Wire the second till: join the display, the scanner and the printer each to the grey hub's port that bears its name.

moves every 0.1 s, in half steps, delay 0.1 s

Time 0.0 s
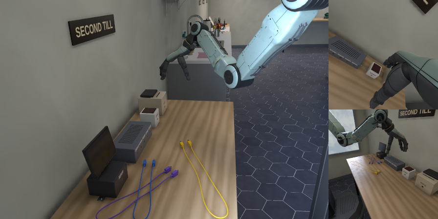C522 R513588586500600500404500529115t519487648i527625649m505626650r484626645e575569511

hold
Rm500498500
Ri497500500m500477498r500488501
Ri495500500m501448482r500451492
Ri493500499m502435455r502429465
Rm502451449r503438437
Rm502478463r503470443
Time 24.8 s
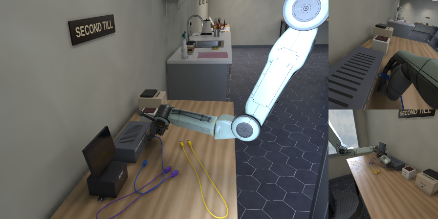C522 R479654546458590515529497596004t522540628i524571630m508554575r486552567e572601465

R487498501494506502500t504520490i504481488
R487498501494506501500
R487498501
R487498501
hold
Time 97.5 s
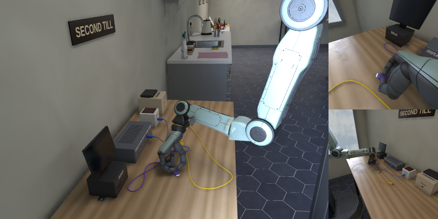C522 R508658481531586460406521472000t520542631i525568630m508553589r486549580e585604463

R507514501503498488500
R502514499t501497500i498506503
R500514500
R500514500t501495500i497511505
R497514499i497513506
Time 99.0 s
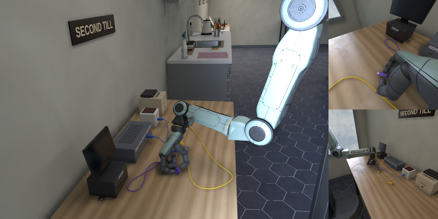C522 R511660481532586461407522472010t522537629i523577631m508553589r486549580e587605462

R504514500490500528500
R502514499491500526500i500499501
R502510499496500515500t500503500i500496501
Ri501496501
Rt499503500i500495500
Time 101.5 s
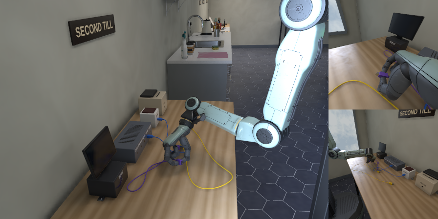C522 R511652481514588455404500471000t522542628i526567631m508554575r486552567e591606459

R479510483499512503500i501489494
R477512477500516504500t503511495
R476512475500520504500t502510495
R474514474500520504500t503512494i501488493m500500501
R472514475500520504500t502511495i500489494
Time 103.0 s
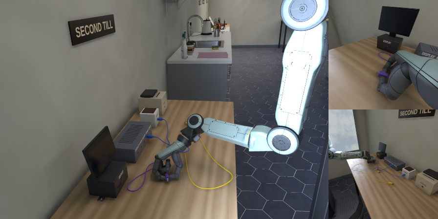C522 R497662470493588453400493501000t524542628i525568631m508554576r486552567e600607450

Rt500498500i500500499
Rt499496501i499502499
Rt499492502i499508499m500499504r500499503
Rt498491502i499509499m500500507r500499506
Rt498491502i499506500m500500507r500499506
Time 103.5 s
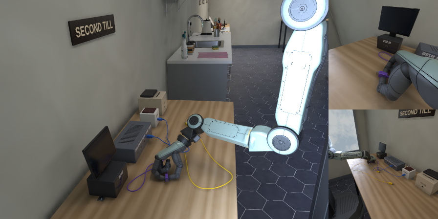C522 R497662470494588453400493501006t524538627i524574630m508553578r486551569e600607450

R500500500t498493502i500501500m499500507r500499507
R501484502t497494502m499499506r500499506
R500468504500496500500t498497501i500499500m500499506r500498506
R495462519501486497500t500505500i500496500
R490464537499474494500t501510499i500495500m500500502
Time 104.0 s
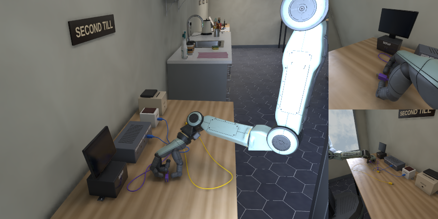C522 R497657471495588453400494499016t521530629i523577630m508552589r486549579e598607452

R488474542499472492500t501512499
R490484537500476491500t501509499i501495500
R493490525501482493500t500497499i500498499
R497492512501490497500t501502497i502492496m500500497r500501497
R500496504t500496500i500498500m500501500r500501500
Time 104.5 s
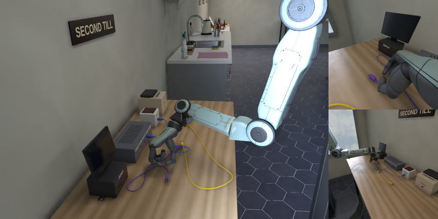C522 R495652480510588454402500478002t522540628i524570630m508552589r486548580e585604463

Rt500501501m500500501r500500501
Rt499502502m500500502
Rt500504501
Rt501506498i501495498m500500499r500500499
Rt501511494i502489494m500500496r500500496
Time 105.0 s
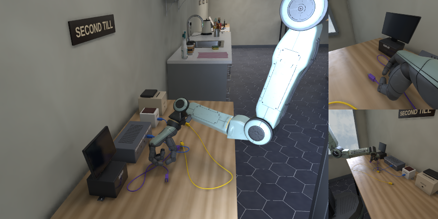C522 R495652480511588454403500477000t522543629i524568630m508552590r486548580e584604463

R499500498499500498500t500501500i500499500m500501500r500500499
R500500496499504494500t499498502i499505502m500500501r500500501
R499500494502510488500i499506503
R500502489502514484500m500500501
R502502484501516482500
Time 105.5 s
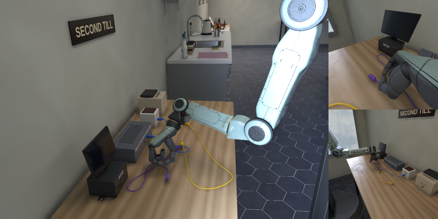C522 R495652479514588454402506482000t522545628i525568630m508552589r486548580e585604462

R502502484503518481500
R500504485502520480500
R501508482500520480500
R502510480500518480500
R502514480502518480500
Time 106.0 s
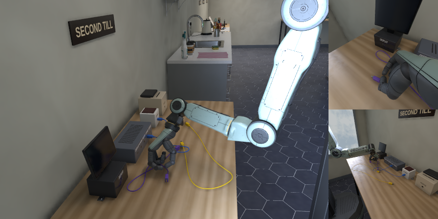C522 R496653474522585452403525500000t522544628i525569630m508553589r486549580e586605459

R502516480503518481500
R501516487502510488500
R500516496
R500514500
R502510499
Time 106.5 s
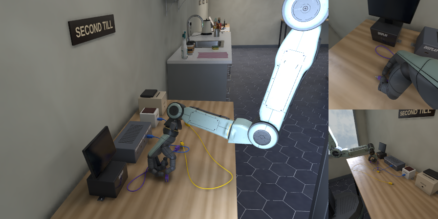C522 R497657470527582450407536510000t522544628i525569630m508553589r486549580e585605458

R506508499501500506500
R510506498501500513500
R512506497502500519500t499499502
R514504498501500523500t498498503
R514504498501500523500
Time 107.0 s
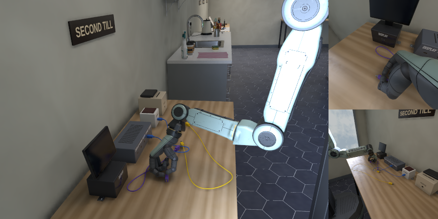C522 R498657470517586451404525511000t524546627i525569630m508553589r486549580e593606454

R514506498502500519500t497496503
R518510496501500506500t497496503
R520514496500500496500t497496503
R514512498499500487500
R511508500497500484500t499498501i499502501
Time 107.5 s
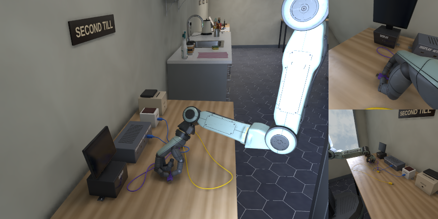C522 R502659470511587452402518511000t521542630i525568630m508553589r486549580e598607451

R508510499498498486500t501500499i499504502
R508512499499498487500
Rt502501498i499504503
Rt501501499
Ri498504504
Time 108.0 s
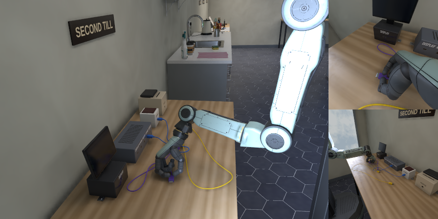C522 R503659470518585451404527510000t522542629i525569628m508553589r486549580e595606453

Ri498505505
hold
R506506499499500498500i498505505
R504498498501500502500i498506505
R503498501501502513500
R502498504500504526500t500499500i498506503
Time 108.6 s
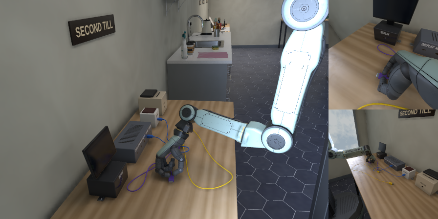C522 R503658470514586452403522511001t522542629i524572632m508553589r486549580e597607452

R502498504501504528500t500495500i498508501
R501500502503502523500t500492500i498511499
R500502500504500518500t500490501i498511498
R500502500502500514500i500503498
R498502501500500509500t500496500i500498498
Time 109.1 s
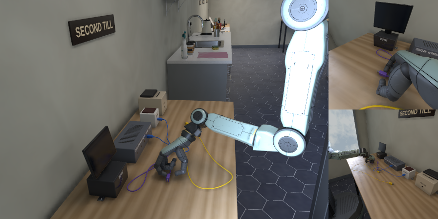C522 R502658470496589454401502512018t522533629i522585632m508553589r486549580e605607447

Rt500499499
R500506500i500498499
R500510500
R500510500i500499500
R500508500
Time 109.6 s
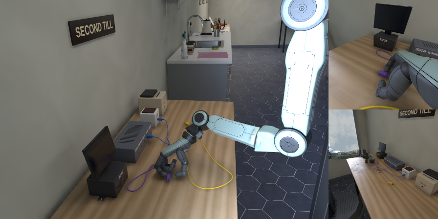C522 R502660470494588453401500512017t522531628i523582630m508553589r486549580e605607447

R500506500
hold
hold
R500488500
R500476500t500501500i500498500
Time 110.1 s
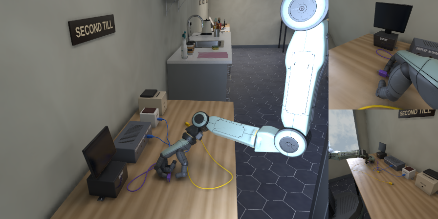C522 R502659470494588453401500512016t522532628i523581631m508553589r486549580e605607447

R496472500500502489500t500504500i500495500
R492476501498504479500
R482488504495504474500t500504500i501495500
R475502502495504469500
R475504502496504471500t500502500
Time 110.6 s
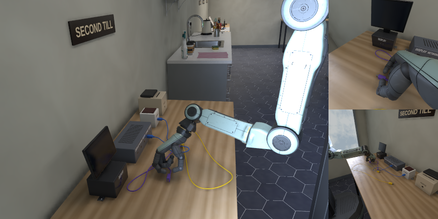C522 R499655471510587451403520515009t522536629i524575631m508553589r486549580e596606452

R481502502496502476500t500502500i500499500
R492508501498502486500t500502500
R498514501t500499499i500497499
R502514499t501503498i501494497m500500497r500500497
R502512499t500501500i499500500m500500501r500499500
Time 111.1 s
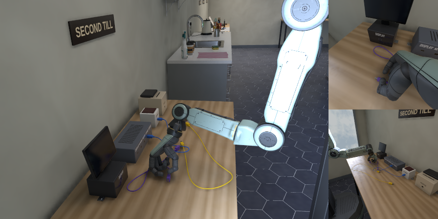C522 R497657471519584449406531516006t522538628i524572630m508553589r486549579e590606456

R504508500t500503499i500498499m500500499r500500499
R511506500t499500502i499503502m500500502r500500502
R514506496
R515506495t498498503
R516508497t498497504i500501500
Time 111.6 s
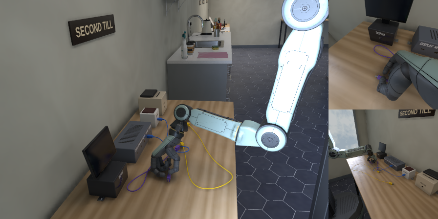C522 R500658471519584449406531516003t524541627i524573631m508553590r486548580e592606455

R516510497t497497504
R514512496
R509510496
R510506498501498506500
R510506498501500513500t500501499
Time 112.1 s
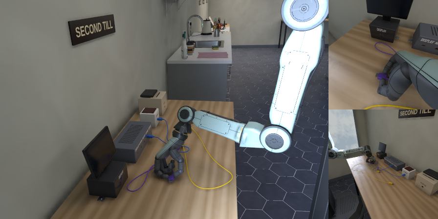C522 R503660470518584449406529516007t521537631i524574630m508553590r486548580e596606453

R510506498502500514500
R510508498503500516500
R508508499504500518500t501502499
R508506499504500520500
R508506499504500520500t502502498
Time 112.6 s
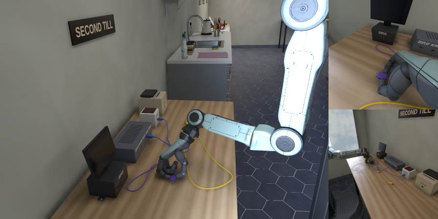C522 R505661470503588452402512517007t521537630i524575630m508553590r486548580e604607447

R506506498504500518500t502503498
R504508498502500514500
R504508498500500511500t500502499i500498499m500500499r500500499
Rt500505498i501495498m500500497r500500497
R502506499t500507497i501491496m500499496r500500496
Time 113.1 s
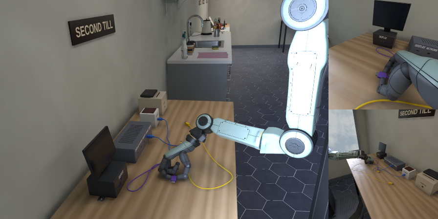C522 R505662470492588454401500517006t523539628i524575630m508553589r486548579e608606444

Rt500509497i502489496m500500496
Rt501516493i503484492m500500496r500500496
Rt502524487i505476486m500500496
Rt503526486i505475484m500500496r500500497
Rm500500496r500501497
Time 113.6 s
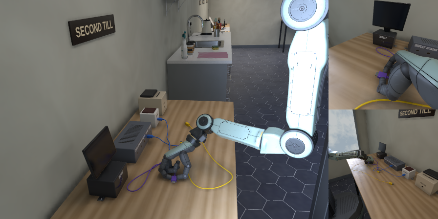C522 R505662470492588454401500517005t523539628i524574630m508552582r486548573e608606444

Rm500500496r500501497
Rm500500496r500501497
Rr500501497
R499494498t502524487i505476485m500501498
R499472498t502523488i504477486m500501498r500501498
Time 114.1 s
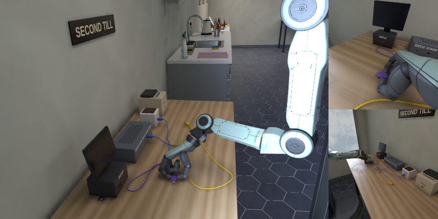C522 R505661470492588454401500517005t523540628i524574630m508553577r486550569e608606444

R484456503500508500500t501521489i504479487r500502498
R460456509500520500500t501517492i503482490m500501498
R438464514501532502500t501512495i502486492m500501498r500501498
R422472516501540502500i502486493r500501499
R417478514500544500500t502515493i503483490
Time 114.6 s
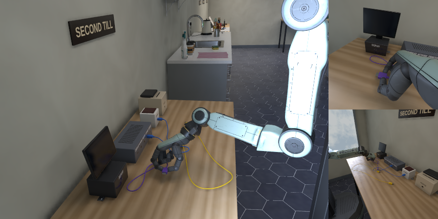C522 R492651472482588457408500538006t521540628i524574631m508554574r486552566e606607446

R422484512501544502500t502517492i503482489m500500501r500500501
R431488508501544502500t503519491i504480488
R441492506501544502500t503520490i505479487
R447496503501544502500
R454500500501542502500t503519490
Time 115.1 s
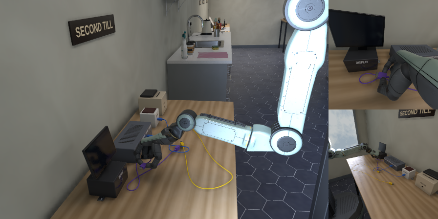C522 R473648475466588468432500573006t521540628i524574631m508554575r486552567e598607450

R463500494503542501500
R470500491503542501500
R477500486501544502500
R486500482500544500500
R495504474500546500500
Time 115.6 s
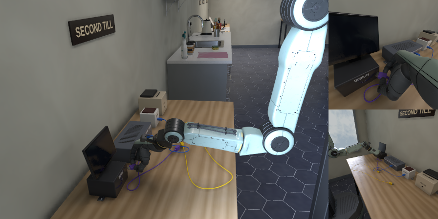C522 R465648473455588485466499594006t522540628i524574631m508554575r486552567e590606449

R503508466501550502500
R514514457502552499500
R524516450500550500500
R528518453500544500500
R526518460499536498500
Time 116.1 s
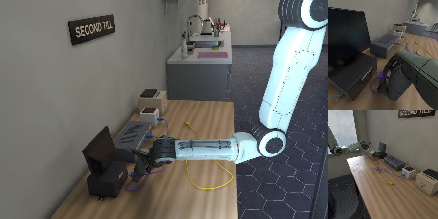C522 R469652462452587508513497599006t522540628i524574631m508554575r486552567e581604444

R519512472499524498500
R513508484499514498500
R506506493499508498500t502517492i504481489
R503504497t501513494i503485491m500500499r500500499
Rt501509497i502488494
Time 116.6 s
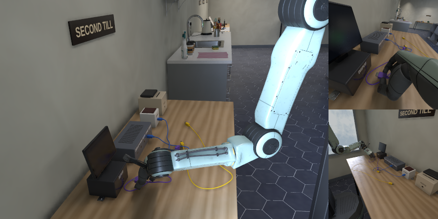C522 R472654458454587515526497596006t522539628i524574631m508554575r486552567e577603442

Rt501507497i502489494
Rm500500501
Rt501508497r500500501
hold
R492500501
R479502502502502499500
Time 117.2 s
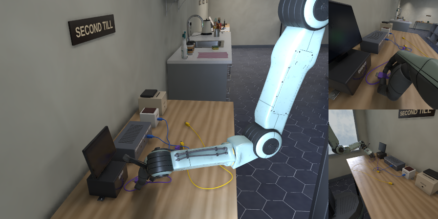C522 R472654458454588515526497597006t522539629i524574630m508554575r486552567e576603442

R467502504
R459502505503502501500
R463502505
R476500504
R486498504
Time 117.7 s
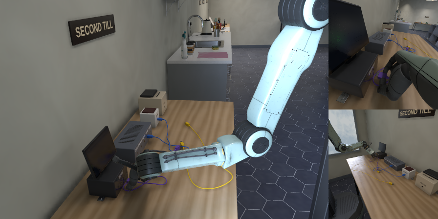C522 R463654459454587517527496596006t522539629i524574630m508554575r486552567e567600440

R490500502
R492500501
R494502502500502500500
R497504503
R497504503498502501500t502510496i503488493
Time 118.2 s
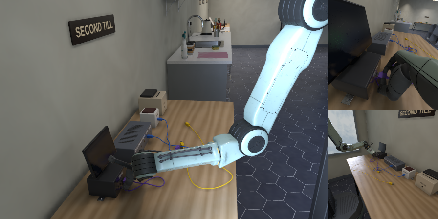C522 R461654460454587517528496596006t521539628i524574630m508554575r486552567e565599440

R496502502496502502500t502512495i503486491
R496500502496504502500t502515494i503484490
R494500501496504500500t503517493i503482489
R492500501494504501500t503519492i504481488
Rt504520491i504480487
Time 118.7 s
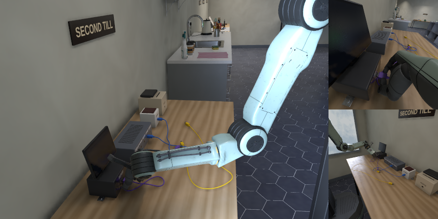C522 R460655460454587516531499595006t521539628i524574630m508554575r486552567e564599440

R494498501498502501500
hold
hold
Rt505522489i501477485
Rt506524487i502475483
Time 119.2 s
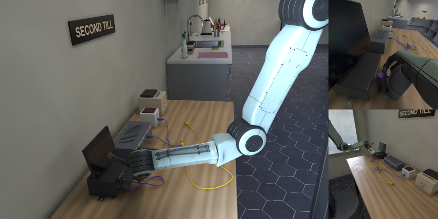C522 R460655460453587515532501595005t520540628i527574630m508554575r486552567e564599440

R491500500t506525487i502474483
R489500500497502499500
R487498501497504497500
R485498500497504497500i505474482
R487500499497504497500
